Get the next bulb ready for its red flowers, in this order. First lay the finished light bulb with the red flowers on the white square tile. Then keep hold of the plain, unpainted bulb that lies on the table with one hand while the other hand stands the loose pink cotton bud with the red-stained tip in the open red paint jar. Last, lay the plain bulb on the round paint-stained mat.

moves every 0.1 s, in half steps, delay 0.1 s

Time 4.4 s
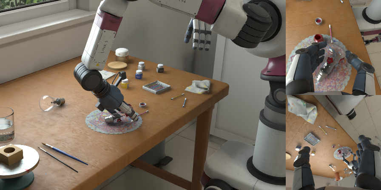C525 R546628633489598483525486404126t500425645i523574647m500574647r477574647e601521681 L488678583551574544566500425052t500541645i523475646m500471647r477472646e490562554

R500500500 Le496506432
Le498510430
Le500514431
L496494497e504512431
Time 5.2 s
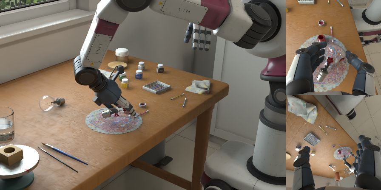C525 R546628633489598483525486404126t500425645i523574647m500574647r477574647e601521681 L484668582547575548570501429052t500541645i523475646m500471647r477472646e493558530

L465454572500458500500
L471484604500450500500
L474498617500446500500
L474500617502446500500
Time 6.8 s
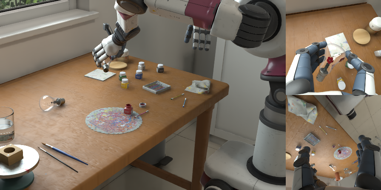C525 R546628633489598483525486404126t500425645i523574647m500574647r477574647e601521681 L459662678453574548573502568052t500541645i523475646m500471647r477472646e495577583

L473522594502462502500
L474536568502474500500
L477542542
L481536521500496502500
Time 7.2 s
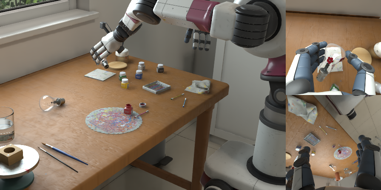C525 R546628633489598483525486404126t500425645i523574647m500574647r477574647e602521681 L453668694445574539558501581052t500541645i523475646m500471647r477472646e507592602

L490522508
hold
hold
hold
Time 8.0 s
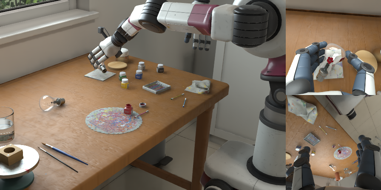C525 R546628633489598483525486404126t500425645i523574647m500574647r477574647e601521681 L451675695444574538558502582052t500541645i523475646m500471647r477472646e510598605

L498520502
L498510500
L500504500
hold
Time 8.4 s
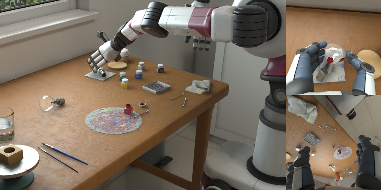C525 R546628633489598483525486404126t500425645i523574647m500574647r477574647e602521681 L451677695444574538558502582052t500541645i523475646m500471647r477472646e511601605

L500500500500500498500
hold
hold
Lt500492500i500503499m500507499r500504500
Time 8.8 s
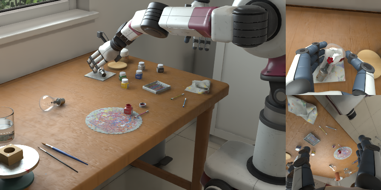C525 R546628633489598483525486404126t500425645i523574647m500574647r477574647e602521681 L451677695445574538558501582052t500541645i523475646m500471647r477472646e511601605

Lt500497500i500501500m500502500r500501500
Lt500501500i500499500m500499500r500499500
Lt500502500i500497500m500498500r500498500
Lt500503500i500496500m500496500r500497500
Lt500504500i500495500m500496500r500496500
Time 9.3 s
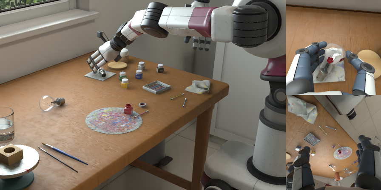C525 R546628633489598483525486404126t500425645i523574647m500574647r477574647e601521681 L451677695445574538558501582056t500543645i523473646m500469647r477470647e511601605

Lt500508500i500484500m500487500r500487500
Lt500505500m500489500
Lt500501500
Lt500497500i500495500m500497499
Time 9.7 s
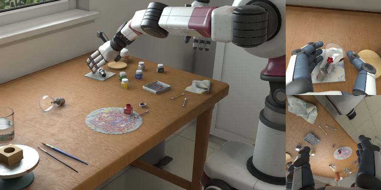C525 R546628633489598483525486404126t500425645i523574647m500574647r477574647e602521681 L451677695445574538558501582073t500548645i523459646m500458647r477458647e511601605

L502496500
L507480497
L514458493
L521440488
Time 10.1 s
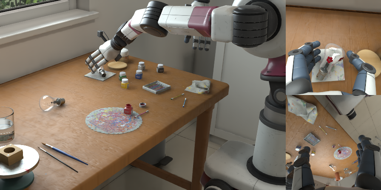C525 R546628633489598483525486404126t500425645i523574647m500574647r477574647e602521681 L452674694445574538558501582071t500546645i523457646m500457646r477457647e508596603

L525432487
L522442490
L516458493
L507480497
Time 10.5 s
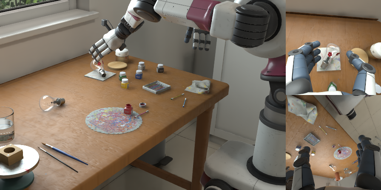C525 R546628633489598483525486404126t500425645i523574647m500574647r477574647e601521681 L457660692444574538558501582071t500546645i523457646m500457646r477457647e504583599

L502494498
hold
hold
L490500478501490496500t500504500i500495500m500496500r500495500
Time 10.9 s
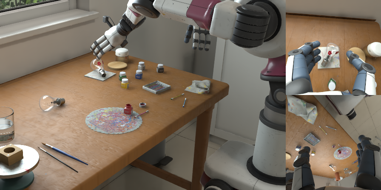C525 R546628633489598483525486404126t500425645i523574647m500574647r477574647e601521681 L457659692445574538558501582071t500546645i523457646m500457646r477457647e504583599

L479500451502478492500t500512500i500487500m500487500r500487500
L469500424500470488500t500516500i500483500m500483500r500483500
L462502406501462484500
L458500395501458484500
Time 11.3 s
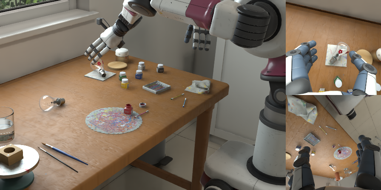C525 R546628633489598483525486404126t500425645i523574647m500574647r477574647e602521681 L450660674444579525535495593101t500559645i523441647m500441647r477441647e499579591

L457502393500456482500
L457502391500456482500t500502500
L455500391500454482500
L455500391500454482500
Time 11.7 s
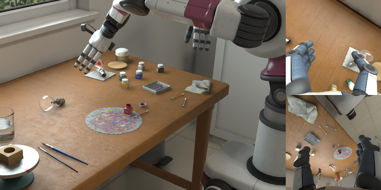C525 R546628633489598483525486404126t500425645i523574647m500574647r477574647e602521681 L442660653448585510506492599104t500561645i523440647m500440646r477440647e493576579

L455502393502456482500
L455502393502456482500
L455502391500456482500
L455500391500456482500
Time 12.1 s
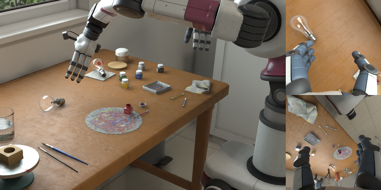C525 R546628633489598483525486404126t500425645i523574647m500574647r477574647e602521681 L432660629460591496473493596105t500562645i523440647m500440646r477440647e489577567

L457502393500456482500
L458502397501458484500
L460502404501462486500
L468500426500470488500
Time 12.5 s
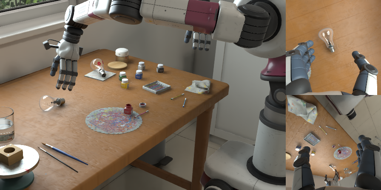C525 R546628633489598483525486404126t500425645i523574647m500574647r477574647e602521681 L423661607474596486444497583105t500562645i523440647m500440646r477440647e487580558

L479500451500480492500
L491500476499490496500
hold
L500500500
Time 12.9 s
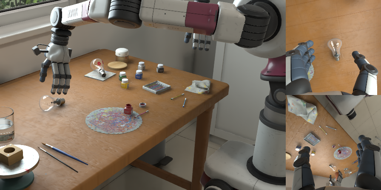C525 R546628633489598483525486404126t500425645i523574647m500574647r477574647e601521681 L420661600480597484436500577105t500562645i523440647m500440646r477440647e487581557

hold
L498504500t500495500i500504500m500505500r500503500
L494522499t500487500i500512500m500512500r500511500
L493542496500498500500i500512500m500513500r500511500
L489562494i500512500m500512500r500511500
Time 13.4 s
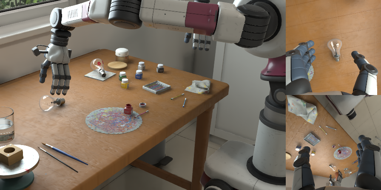C525 R546628633489598483525486404126t500425645i523574647m500574647r477574647e602521681 L420664600480597484436500577091t500556645i523446647m500447646r477446647e487585559

L487566493500498502500t500495500i500512500m500512500r500511500
L491556496t500496500i500512500m500512500r500511500
L495540497t500495500i500512500m500512500r500512500
L498520498t500492500i500512500m500512500r500512500
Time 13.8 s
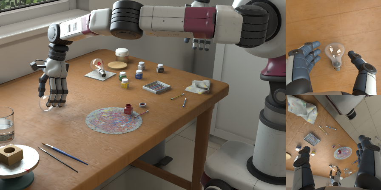C525 R546628633489598483525486404126t500425645i523574647m500574647r477574647e602521681 L417676599480597483435500576071t500549645i523460647m500461646r477458647e488593563

Lt500491500i500512500m500512500r500512500
L500500500t500490500i500512500m500512500r500512500
Lt500493500i500512500m500508500r500512500
Lt500499500i500499500m500501500r500500499
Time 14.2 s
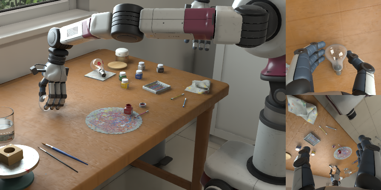C525 R546628633489598483525486404126t500425645i523574647m500574647r477574647e602521681 L417678599480596483435499576055t500543645i523474647m500470647r477472647e488594563

Lt500495499i500498499m500504498r500499499
Lt500491499i500499499m500506498r500499499
Lt500489498i500502499m500507498r500502499
Lt500489498i500504499m500510498r500504499
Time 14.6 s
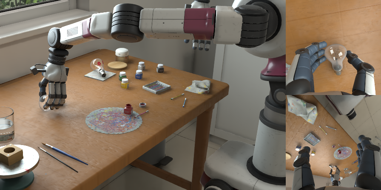C525 R546628633489598483525486404126t500425645i523574647m500574647r477574647e601521681 L417678599480596483435499576054t500541645i523475646m500469647r477474646e488594563

Li500504500m500512498
Lm500513498r500503500
Ri500505498r500505498 Lt500491499i500503500m500514498r500503500
Ri500514493r500514493 Lt500490499m500515497
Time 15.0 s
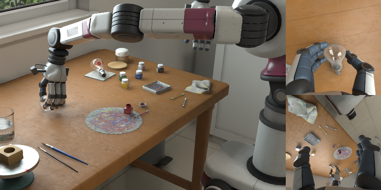C525 R546628633489598483525486404126t500425645i523574646m500574647r477574646e602521681 L417678599480596483435500576054t500539644i523479646m500468647r477478645e488594563

Ri500523487r500523487
hold
Ri500513491r500513491
Ri500510492r500510492
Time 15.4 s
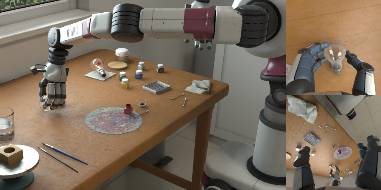C525 R546628633489598483525486404126t500425645i523596634m500574647r477596634e602521681 L417678599480596483435500576053t500539644i523480646m500468647r477478645e488594563

hold
hold
R488514489498492502500t500504500m500496500 L504472503
R473530480497482504500t500512500m500488500 L507444504
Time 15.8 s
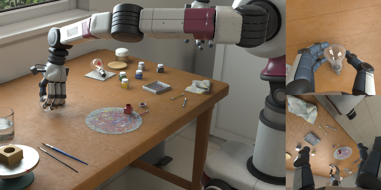C525 R545628633488598483525486404126t500424645i523603629m500574647r477603629e600522681 L418678599480596483435500576053t500539644i523480646m500468647r477478645e488592562

R461542472497476505500 L511424494500500498500
R456550466497472505500t500510499m500489499 L517422477498496498500
R452552464494470507500t500508499m500490499 L520432453498490498500
R452554464494472507500t500507500m500489500 L522450433500486498500
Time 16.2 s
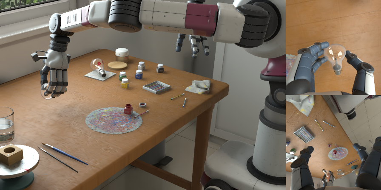C525 R537637626489597478543485411105t500437645i523603629m500560647r477603629e587532681 L420662596480596483434500575053t500539644i523480646m500468647r477478645e487580552

R452554464496472507500t500506500m500488500 L520464420500482498500
R453552462496470507500t500506500m500487498 L522470415500482498500
R452552464494470507500t500507500m500488494 L522474413500482498500
R452552464494470507500t500508500m500487488 L519474416498482500500
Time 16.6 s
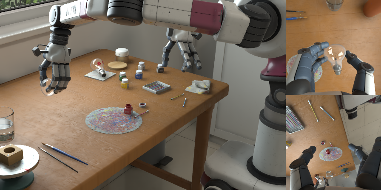C525 R526649618490596472563484424083t500444645i523603629m500545646r477603629e575546679 L425654579483597481425500566053t500539644i523480646m500468647r477478645e488573533

R452552464496470509500t500509500m500488486 L516478430498484500500
R452552464496472509500t500509498m500489490 L513484447500488498500
R452552464494472507500t500510494m500490495 L508492471
R452554466494472507500t500510491m500490499
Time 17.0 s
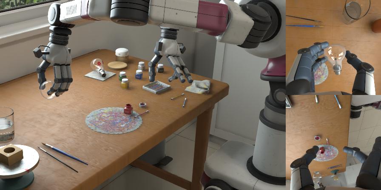C525 R516660610492594467579485440059t500453645i523603629m500530632r477603629e566564677 L428650565485597480419500558053t500539644i523480646m500468647r477478645e491571523

R457554469496474507500t500510488m500489499 L500500500498500500500
R463552472496478507500t500512488m500494500
R470554478497482505500t500510492m500495500
R479556483499488504500t500508496
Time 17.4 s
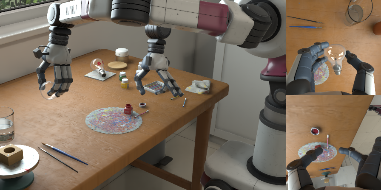C525 R507672604495593463589487456034t500467632i523603629m500519631r477603629e561580672 L428650565485597479419500558053t500539644i523480646m500468647r477478645e491571523

R489552492500494502500t500506499
R496542497t500505500 Lm500516497r500502500
R500524500t500507500
R500508500
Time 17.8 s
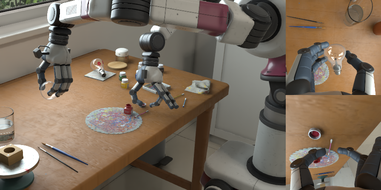C525 R505682602496593462591488460025t500474629i523603629m500517631r477603629e559588669 L428650565485597479419500558053t500539644i523480646m500468647r477478646e491571523

Rt500505500
Rt500500499m500499499
Rt500502498i500498502m500494497r500498502
R498504500t500500499i500499500m500498499r500499500e502510502
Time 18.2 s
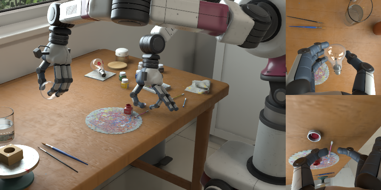C525 R505682602496593462591488460021t500478629i523603629m500517631r477603629e559588669 L428650565485597479419500558053t500539644i523480646m500468647r477479646e491571523

R496508499502498502500t500504499i500497503m500494498r500497503e501518504
R496508499t500502501i500501499m500503501r500501499e501520504
R498508500e502516502
R498508502
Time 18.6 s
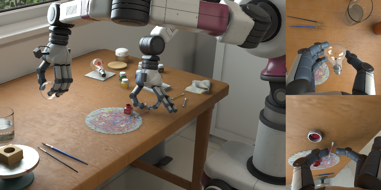C525 R505684602495593463591489461015t500481628i523602630m500514629r477602630e560591670 L428650565485597479419500558053t500539644i523480646m500468647r477479646e491571523

R500510500
R500510500m500501501
R498510500i500503497
R500508500r500503497
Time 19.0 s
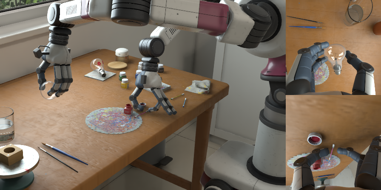C525 R504686602495593463591489461018t500481629i523601631m500517630r477601631e560593669 L428650565485597479419500558053t500539644i523480646m500468647r477479646e491571523

R500500500
hold
hold
hold
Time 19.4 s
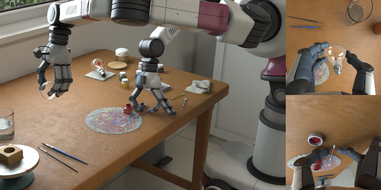C525 R504686602495593463591489461018t500481628i523601631m500517631r477601631e560593669 L428650565485597479419500558053t500539644i523480646m500468647r477479646e491571523

Rt500499501
hold
Rt500502501i500502498m500497500r500502498
R502500500t500505501m500495500
Rt500505500m500495500
Rt500504500m500495500
Rt500504500m500495500
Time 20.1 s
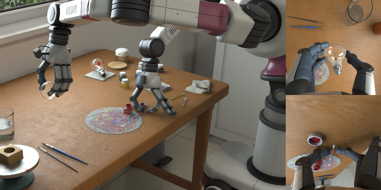C525 R504686602495593463591489461010t500485629i523600631m500513631r477600631e560593669 L428650565485597479419500558053t500539644i523480646m500468647r477479646e491571523

Rm500495500
Rt500504500m500495500
Rt500504500m500495500
Rt500504500
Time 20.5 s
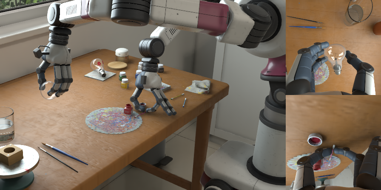C525 R504686602495593463591489461000t500489629i523600631m500507631r477600631e560593669 L428650565485597479419500558053t500539644i523480646m500468647r477479646e491571523

Rt500505500
Rt500500499m500498499
Rt500502498i500501499m500495497r500501499
Rt500502498i500498501m500494497r500498501
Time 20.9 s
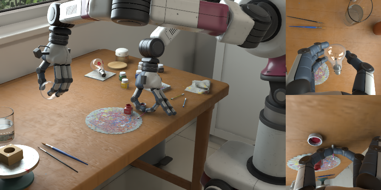C525 R504686602495593463591489461000t500491630i523600631m500506631r477600631e560593669 L428650565485597479419500558053t500539644i523480646m500468647r477479646e491571523

Rt500503498i500496503m500494497r500496503
R500494498i500496503r500496503
R500486498i500498501r500498501
R500476500
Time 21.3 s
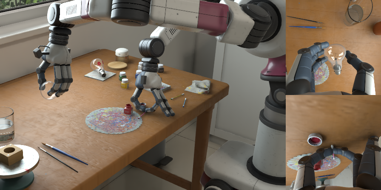C525 R505685602495593463591489461000t500491629i523592638m500505631r477592638e560592670 L428650565485597479419500558053t500539644i523480646m500468647r477479646e491571523

R500468502i500501499r500501499
R500474500
Ri500503498r500503498
Ri500503498r500503498
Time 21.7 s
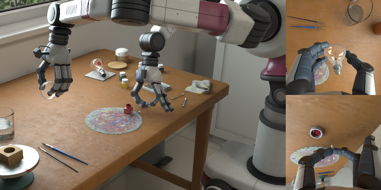C525 R505680602495593463591489461000t500491629i523589640m500505631r477589640e560588670 L428650565485597479419500558053t500539644i523480646m500468647r477479646e491571523

hold
hold
Ri500501499e504520509
Rr500501499e508542520
Re512558523
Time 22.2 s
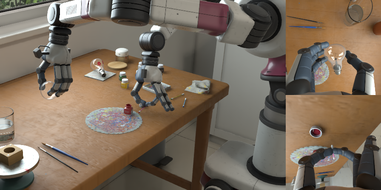C525 R505680602495593463591489461000t500491629i523589640m500505631r477590639e561592672 L428650565485597479419500558053t500539644i523480646m500468647r477479646e491571523

Re514564521
Re515564515
R500498500e516562509
R500476502499504496500e509530508
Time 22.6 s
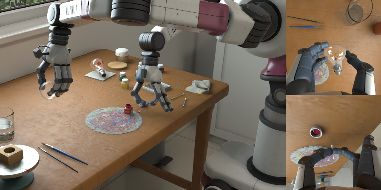C525 R505680602495593463591489461000t500491629i523587641m500505631r477587641e564606676 L428650565485597479419500558053t500539644i523480646m500468647r477479646e491571523

R500454502498512491500e501494506
R494454499494524480500e495484497
R491468496492538470500e491494484
R487480495491544463500
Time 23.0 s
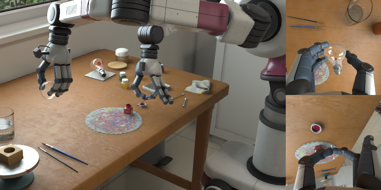C525 R504671602500592460584478450000t500491629i523587641m500505631r477587641e564605675 L428650565485597479419500558053t500539644i523480646m500468647r477479646e491571523

R485484495489546463500
R485486495489546463500
R487486495489546463500
R487486495489546463500
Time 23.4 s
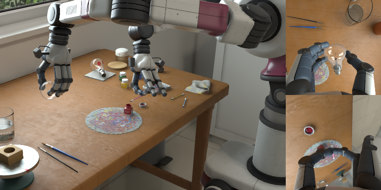C525 R501668601510587451553454429000t500491629i523587641m500505631r477587641e562605670 L428650565485597479419500558053t500539644i523480646m500468647r477479646e491571523

R487486495489546463500e498512481
R487486495489546463500e499514484
R487488495489546463500
R486488497489546463500
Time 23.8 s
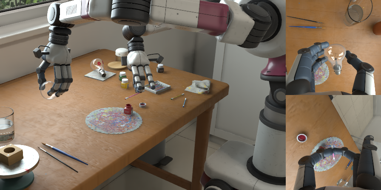C525 R498665600514579440511439422000t500491629i523587641m500505631r477587641e561608667 L428650565485597479419500558053t500539644i523480646m500468647r477479646e491571523

R487486495489546463500
R489486496489548463500
R489488496489548463500
R489488496489546463500
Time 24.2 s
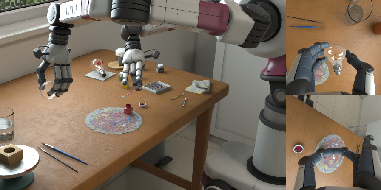C525 R495662599512569429466436431000t500491629i523587641m500505631r477587641e562609668 L428650565485597479419500558053t500539644i523480646m500468647r477479646e491571523

R487486495489546463500e507514514
R489486494487546463500e511516518
R489486496487546463500e511512525
R489486496489546463500e510508529
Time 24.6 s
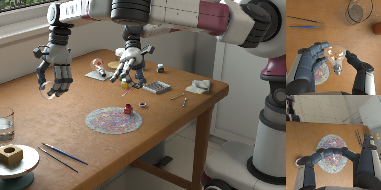C525 R493658597504560420429445455000t500491629i523587641m500505631r477587641e564611672 L428650565485597479419500558053t500539644i523480646m500468647r477479646e491571523

R489486496490546461500
R489486494490546461500
R489486494489548463500
R489486494489548463500
